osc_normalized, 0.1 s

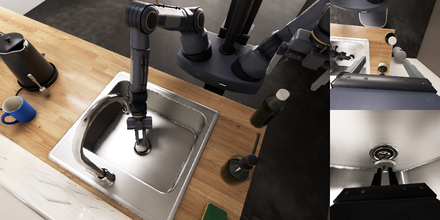R 621 -166 800, 61 36 -70, -50 86 0, 19. L 381 231 1235, 0 0 -100, 0 100 0, 110. Camera 844 84 1635, -44 -24 -86, -47 88 0

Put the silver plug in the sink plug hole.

[0.000, 0.001, -0.015, 0.000, 0.000, 0.000, 0.99, 0.000, 0.000, 0.000, 0.000, 0.000, 0.000, -1.00]
